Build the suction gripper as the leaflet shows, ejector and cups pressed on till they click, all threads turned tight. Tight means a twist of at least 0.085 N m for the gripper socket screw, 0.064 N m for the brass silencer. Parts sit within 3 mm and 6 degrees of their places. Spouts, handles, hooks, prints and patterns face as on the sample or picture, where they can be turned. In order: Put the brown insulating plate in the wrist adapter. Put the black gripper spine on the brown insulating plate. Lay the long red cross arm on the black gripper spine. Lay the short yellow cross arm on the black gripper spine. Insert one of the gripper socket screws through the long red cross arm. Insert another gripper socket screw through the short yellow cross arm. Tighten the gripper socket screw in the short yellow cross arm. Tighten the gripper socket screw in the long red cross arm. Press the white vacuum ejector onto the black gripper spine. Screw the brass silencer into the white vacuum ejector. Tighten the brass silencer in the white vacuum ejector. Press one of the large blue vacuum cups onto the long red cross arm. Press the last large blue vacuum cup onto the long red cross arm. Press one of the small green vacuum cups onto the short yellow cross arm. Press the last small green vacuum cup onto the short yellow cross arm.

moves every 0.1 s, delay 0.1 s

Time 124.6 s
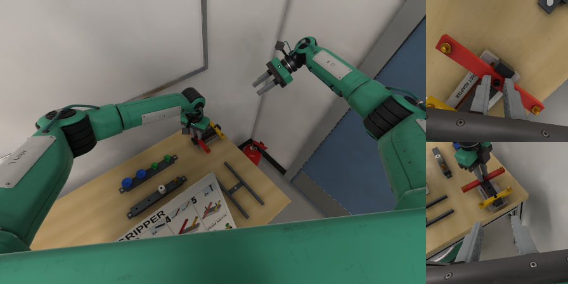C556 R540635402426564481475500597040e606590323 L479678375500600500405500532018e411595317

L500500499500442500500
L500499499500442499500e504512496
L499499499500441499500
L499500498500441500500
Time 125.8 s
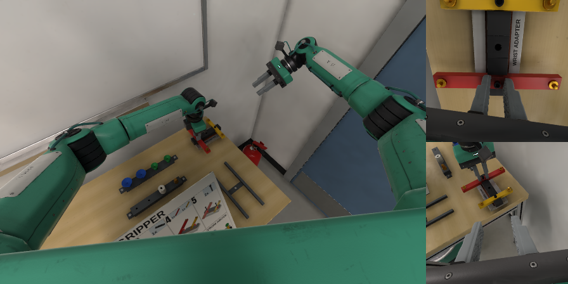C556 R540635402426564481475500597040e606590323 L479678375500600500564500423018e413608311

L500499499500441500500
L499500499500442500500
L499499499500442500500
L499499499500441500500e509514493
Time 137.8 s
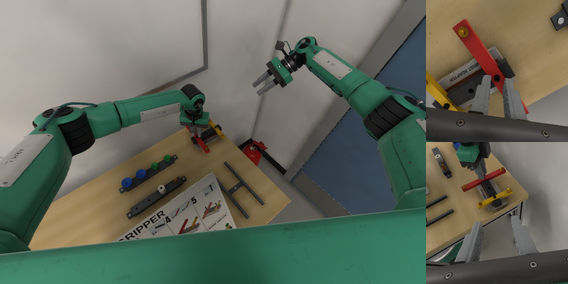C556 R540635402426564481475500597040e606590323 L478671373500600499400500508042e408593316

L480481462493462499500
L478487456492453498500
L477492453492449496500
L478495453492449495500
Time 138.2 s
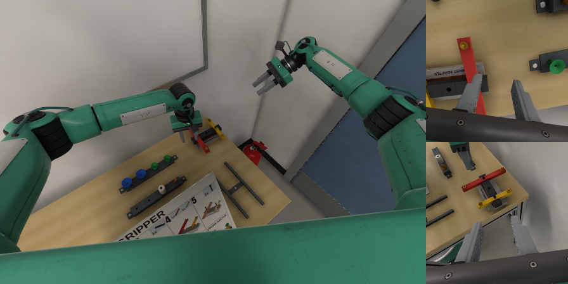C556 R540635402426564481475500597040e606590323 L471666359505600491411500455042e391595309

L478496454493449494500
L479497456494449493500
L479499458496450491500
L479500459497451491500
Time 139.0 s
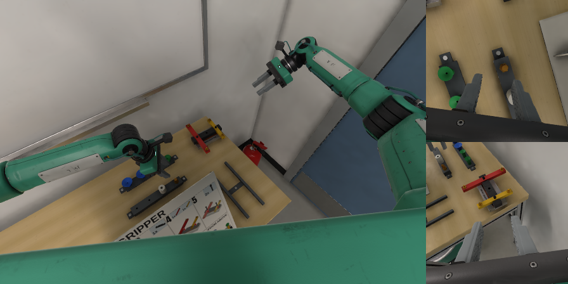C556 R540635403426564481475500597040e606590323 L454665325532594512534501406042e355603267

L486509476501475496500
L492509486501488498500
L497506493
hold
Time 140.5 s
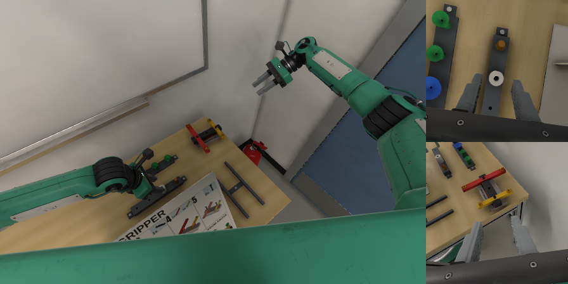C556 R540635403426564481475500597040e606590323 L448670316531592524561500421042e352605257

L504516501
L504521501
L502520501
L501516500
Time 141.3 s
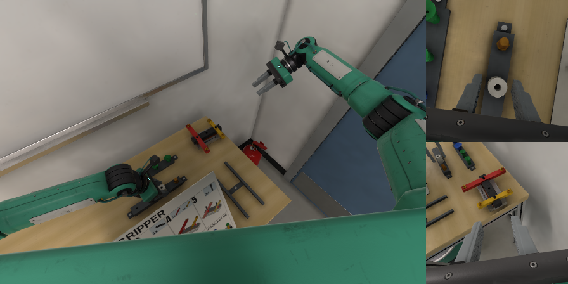C556 R540635403426564481475500597040e606590323 L450682317531592524561500421042e355610257

hold
L500499499500500500471
hold
hold
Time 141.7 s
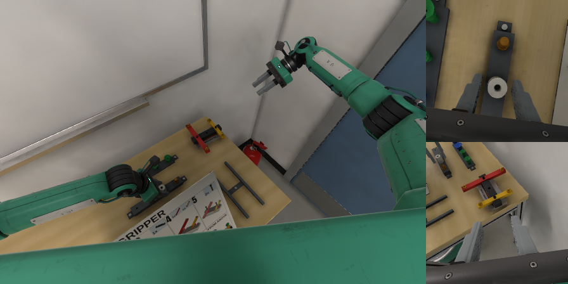C556 R540635403426564481475500597040e606590323 L450682317531592524561500421027e355610257

hold
hold
hold
L500492499
L501484501
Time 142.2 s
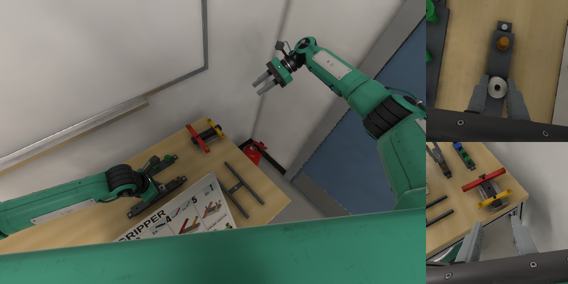C556 R540635403426564481475500597040e606590323 L450680317531592524561500421024e355610257

L507478511500499500500
L514476522500498500500
L522478534500497500500
L527484542500496500500
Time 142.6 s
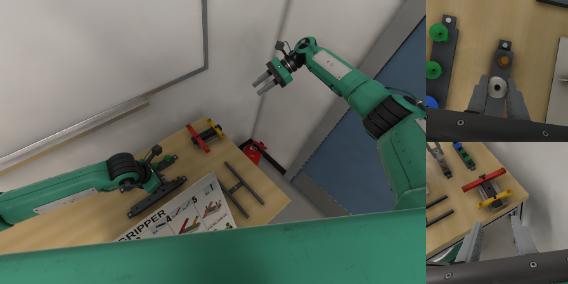C555 R540635403426564481475500597040e606590324 L455672326530592525564500423024e359611266

L529488545500496500500e531508541
L529492545501496500500
L528494546501496500500
L529495546501496500500
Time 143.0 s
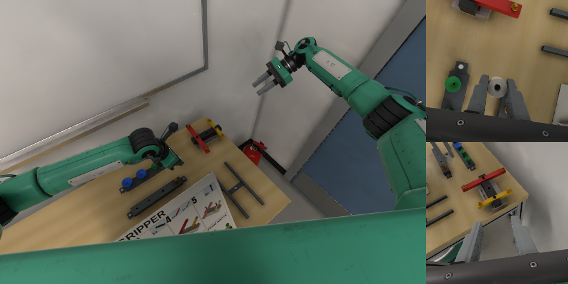C556 R540635403426564481475500597040e606590323 L467669346529592526568500427024e373615282

L529496546501496500500
L529498546501496500500
L528499546501496500500
L528501546501496500500
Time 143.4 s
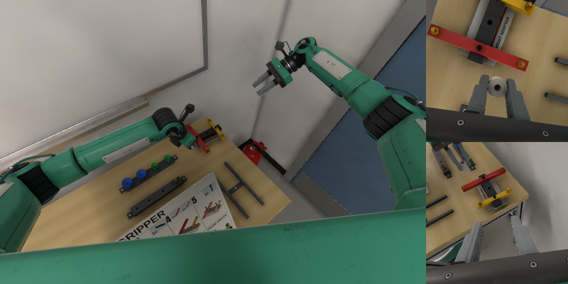C556 R540635403426564481475500597040e606590323 L480668366527592528572500431024e389616295

L526504543500497500500
L523506538501497500500
L516508526
L508508514
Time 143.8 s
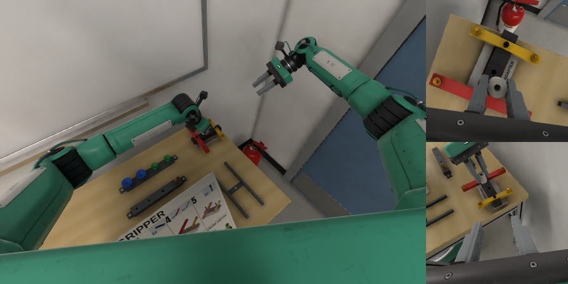C556 R540635402426564481475500597040e606590323 L490671382526592529575500434024e405615304

L501505505
hold
L499500498
hold
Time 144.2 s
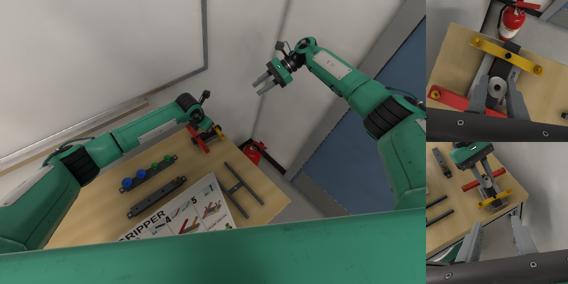C556 R540635402426564481475500597040e606590323 L490672384526592530575500434024e407615304

hold
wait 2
L498498499
hold
hold
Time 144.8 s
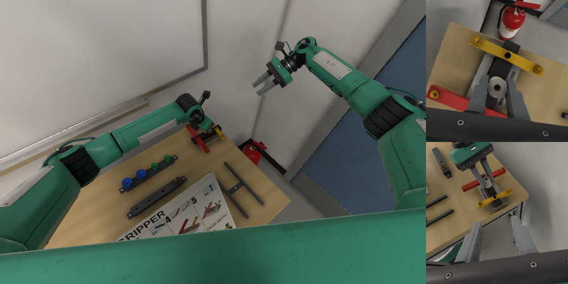C556 R540635402426564481475500597040e606590323 L490673383526592530575500434024e407615304

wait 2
L499500498
L499502498500500499500
L499503499
L499504499
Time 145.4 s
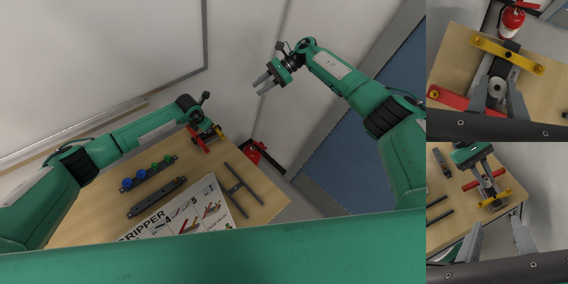C556 R540635402426564481475500597040e606590323 L490674383527592530575500434024e407616304

L499504499
L499504499
L499503499
L499504499
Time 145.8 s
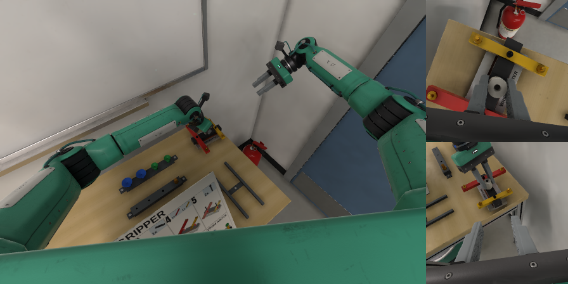C556 R540635402426564481475500597040e606590323 L490676383527592530575500434024e407616304

L499504499
L499503499
L499501498
hold
hold
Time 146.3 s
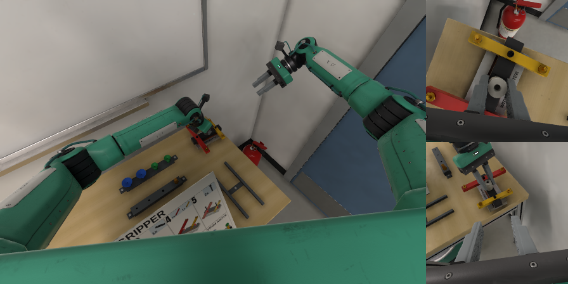C556 R540635403426564481475500597040e606590323 L490677384527592530575500434024e407617304

L499506499
L499511499
L499514498
L499516499
hold
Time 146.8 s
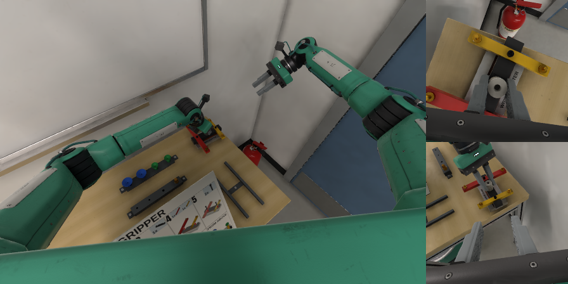C555 R540635403426564481475500597040e606590324 L490677385527591530575500434024e408617305

hold
L499510498
L499504498
L499500498
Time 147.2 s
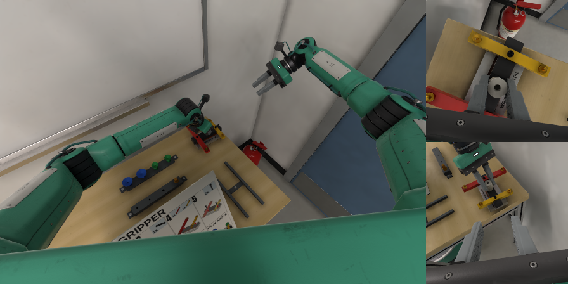C555 R540635403426564481475500597040e605590324 L490677384527591530575500434024e407617304

L499497498
hold
hold
hold
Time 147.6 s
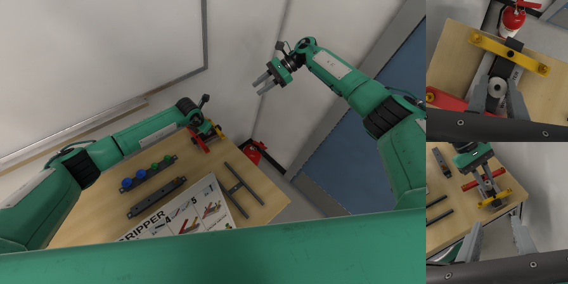C556 R540635402426564481475500597040e606590323 L490677383527591530575500434024e407617303

hold
L499497498500500500513
L499498498
hold
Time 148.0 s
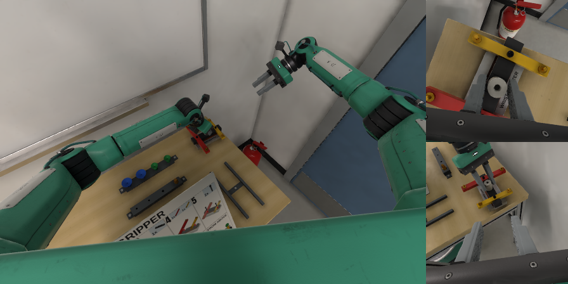C556 R540635402426564481475500597040e606590323 L490676383527591531575500434037e407617303

hold
hold
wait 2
L499493499
L499487499
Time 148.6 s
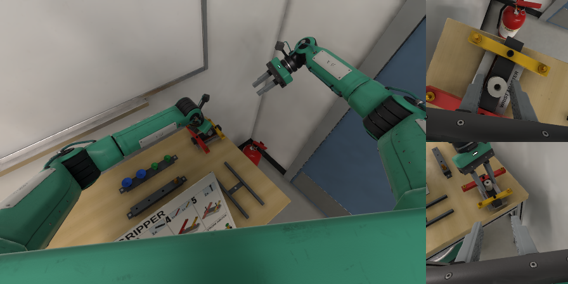C556 R540635402426564481475500597040e606590323 L490677383527591530575500434037e407617303

L498479498
L497475494499498501497
L491477485497490502500
L483484473495482503500
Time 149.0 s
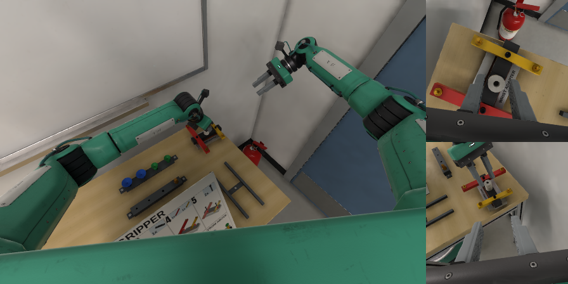C556 R540635402426564481475500597040e606590323 L489668382525592530577500436034e404614304

L476490462493474504500
L473494456491468504500
L472498453490465504500
L472501452490465503500
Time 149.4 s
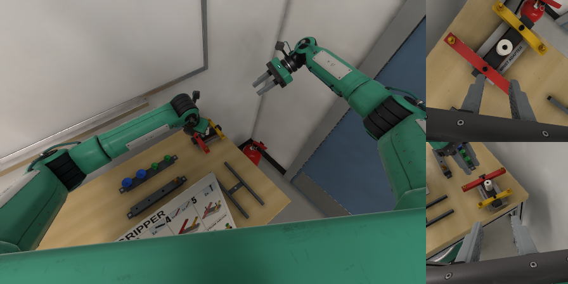C556 R540635402426564481475500597040e606590323 L480664366509596527596499471034e397617298

L473503451489465501500
L472504451489465500500
L473505451489465498500
L475507452489466497500e479508476
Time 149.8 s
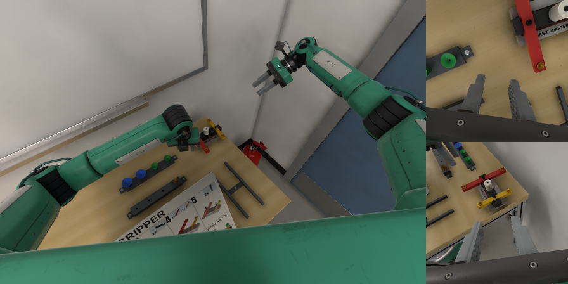C556 R540635403426564481475500597040e606590323 L468665346497599514598500522034e391624288

L478510456490469497500e478504477
L481511464492475497500
L488512475495484498500
L494510486498493499500
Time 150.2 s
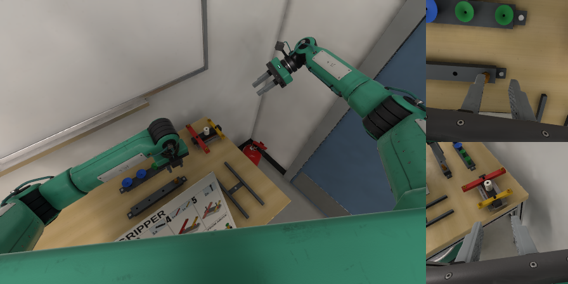C556 R540635403426564481475500597040e606590323 L460669330499600501581500559034e383627278

L498506494
hold
hold
hold
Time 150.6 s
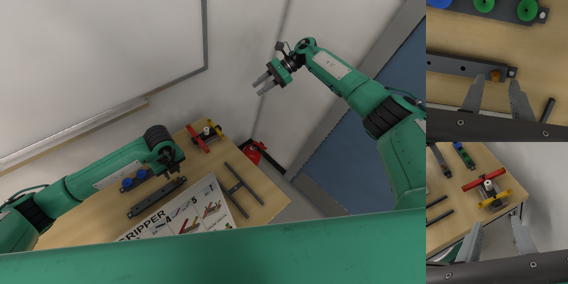C556 R540635403426564481475500597040e606590323 L459672328500600500579500562034e382628276

L500503497
L502509495
L503516493
L504521493
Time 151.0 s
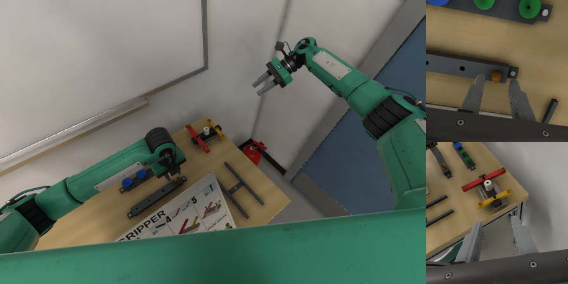C556 R540635403426564481475500597040e606590323 L460677326500600500579501562034e383629275

L502520496
L500516498
L500512499
L500508499
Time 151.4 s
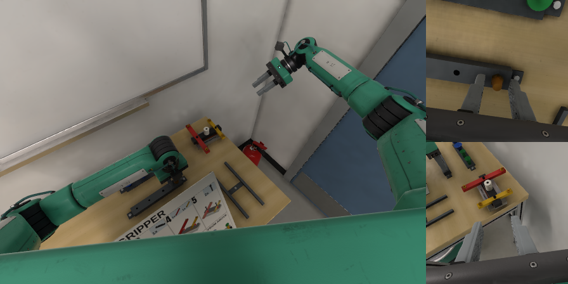C556 R540635403426564481475500597040e606590323 L461683325500600500579501562034e384631273

hold
L499500499
L499499499500500500480
hold
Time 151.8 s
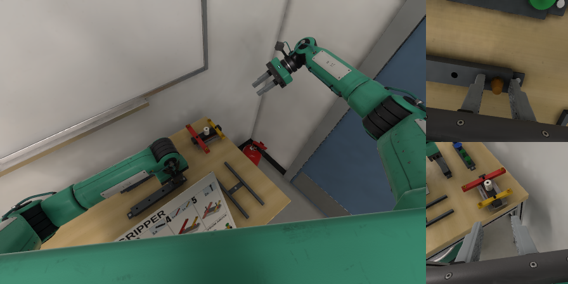C556 R540635403426564481475500597040e606590323 L461684325500600500579501562032e384632273

hold
hold
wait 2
L500493499
L501484501501499500500
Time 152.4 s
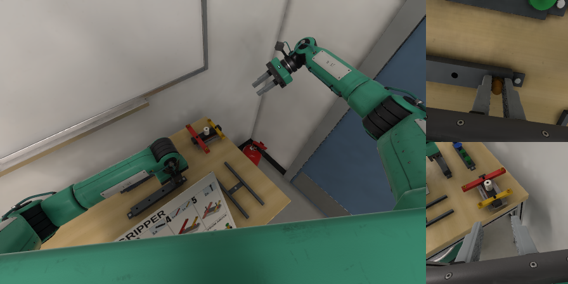C556 R540635403426564481475500597040e606590323 L461683325500600499579501562016e384631273

L504473509501493500500
L509466518500485500500
L516468531499478500500e522493531
L521475540500474500500e528489538
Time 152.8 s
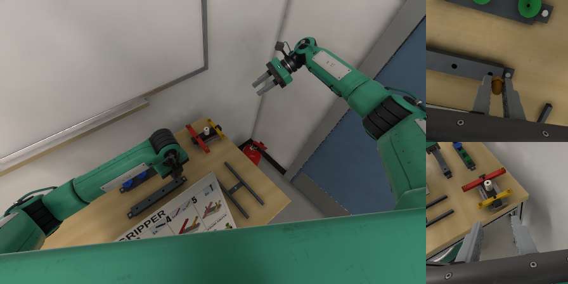C556 R540635403426564481475500597040e606590323 L464672331500600500569500573016e389630281

L524481546500472500500e530484540
L525485547500472500500e533483538
L524488548501472500500e538487533
L524491548501472500500
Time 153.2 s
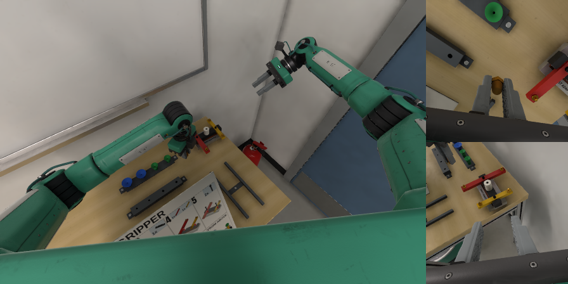C556 R540635403426564481475500597040e606590323 L474665351500600499534501594016e403623296

L524494548501472500500
L524497548501472500500
L523500546501474499500
L520503541501479499500
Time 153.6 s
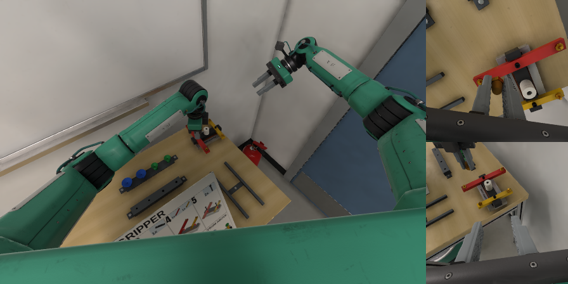C556 R540635402426564481475500597040e606590323 L484663372500600499493501600016e422618306

L513507528501487500500
L506509515501494500500
L501506505501498500500
hold
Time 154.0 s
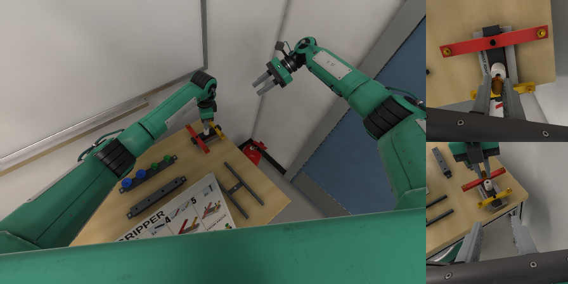C556 R540635402426564481475500597040e606590323 L489666382500600499476501597016e431615309

hold
hold
hold
L499500499
L499501498
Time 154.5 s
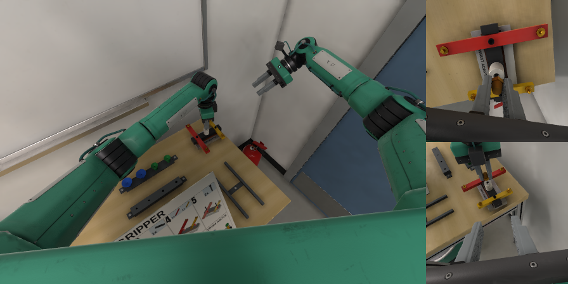C556 R540635402426564481475500597040e606590323 L489667383500600500476500597016e431615309

L499503498
L499504498
L499504499
L499504499
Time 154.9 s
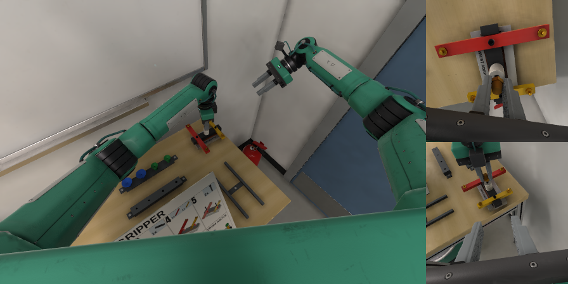C556 R540635402426564481475500597040e606590323 L489669382500600500476500597016e431616309

L499505499
L499505498
hold
hold
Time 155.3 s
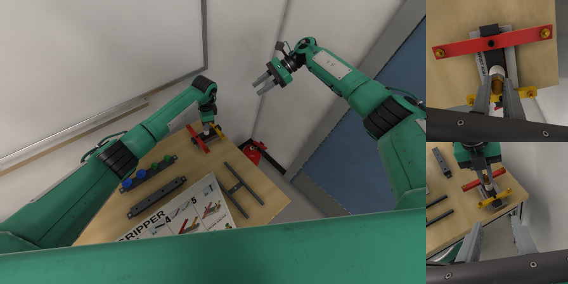C556 R540635402426564481475500597040e606590323 L489671382500600500476500597016e432616309

L499500499500524500500
L499500499500548500500
L499500499500557500500
L499501499500558500500
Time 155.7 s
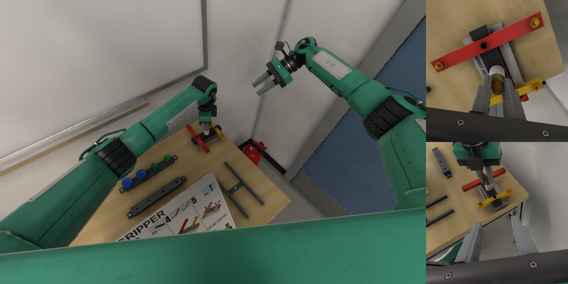C556 R540635403426564481475500597040e606590323 L489671383500600500520500598016e430613311

L499501498501558500500
L499501498501558500500
L499500498500559500500e499492505
L499500498500559500500
